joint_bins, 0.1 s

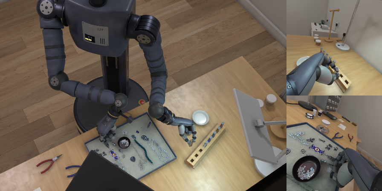R joints 47 -12 -88 77 8 -105 123, 449 148 3, 15 12 -98, 80 -60 5, 0, tips 18 38 105, 19 52 108, 6 44 66, -10 42 59, -22 41 53. L joints -5 13 16 119 -44 -93 122, 392 535 102, 56 52 -65, 64 -76 -6, 2, tips 17 -34 124, 17 -58 126, 6 -45 63, -10 -43 56, -22 -42 51. Torso joints 660. Camera 1058 429 1495, -51 -10 -85, -26 97 4

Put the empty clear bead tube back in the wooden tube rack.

128 128 128 128 128 128 128 0 128 128 128 128 128 128 128 128 128 128 128 128 128 128 128 135 128 126 117 115 123 134 1 128 128 128 128 128 128 128 128 128 128 128 128 128 128 128 128
